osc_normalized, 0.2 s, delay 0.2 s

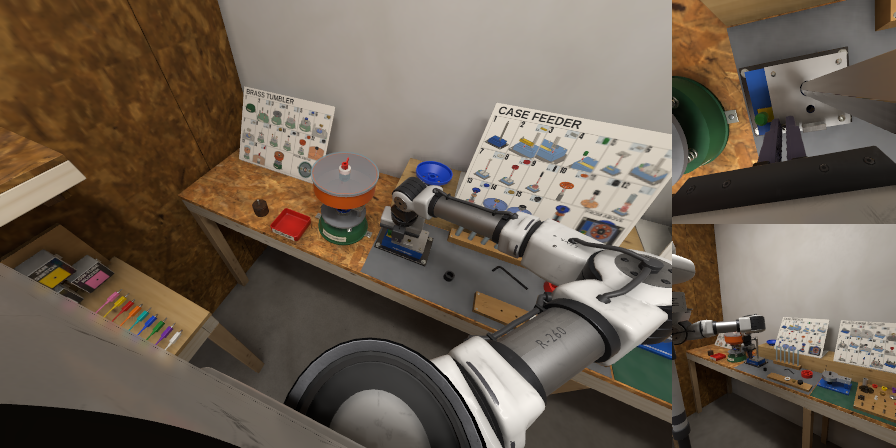R 738 22 59, 20 -1 -98, -3 -100 0, 8. Base. Camera 241 29 670, 60 24 -77, 37 -93 0

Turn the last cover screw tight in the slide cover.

[0.000, -0.004, 0.000, 0.006, 0.002, -0.578, 0.90, 0.000, 0.000, 0.000]
